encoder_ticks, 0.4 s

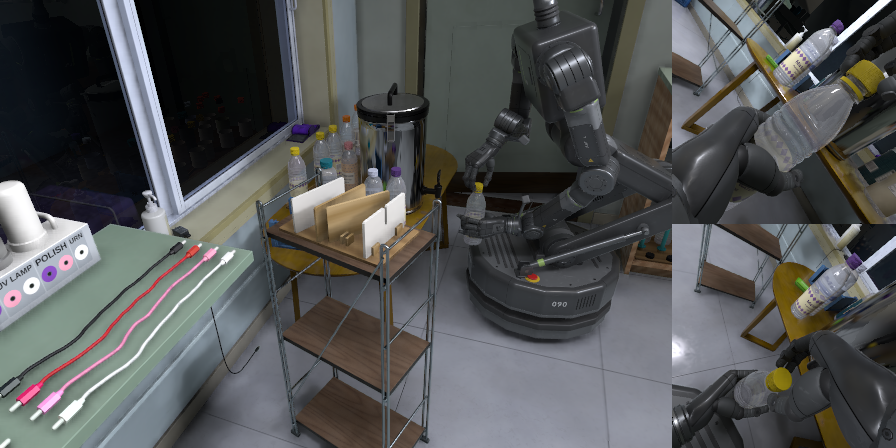R joints 15 8 -69 126 -23 -88 35, 267 73 550, 0 0 -100, 87 49 0, 36, tips 15 21 124, 24 72 126, 6 72 125, -10 40 66, -21 39 59. L joints -10 1 -29 62 25 60 62, 296 48 416, 75 -66 -3, -66 -75 -2, 33, tips 18 -20 125, 24 -78 128, 3 -57 120, -14 -61 120, -28 -92 108. Torso joints 98. Base. Camera 537 1562 1278, 13 -85 -51, -99 -11 -6
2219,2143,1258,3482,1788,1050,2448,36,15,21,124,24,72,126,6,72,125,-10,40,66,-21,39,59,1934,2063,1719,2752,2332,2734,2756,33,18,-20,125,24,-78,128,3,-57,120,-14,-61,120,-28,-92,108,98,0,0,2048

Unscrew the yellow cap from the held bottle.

2219,2143,1257,3482,1787,1050,2448,35,16,22,124,24,72,126,6,71,125,-10,40,66,-21,39,60,1937,2061,1717,2742,2328,2748,2755,18,18,-28,125,24,-75,128,4,-56,119,-13,-58,119,-27,-91,109,98,0,0,2048
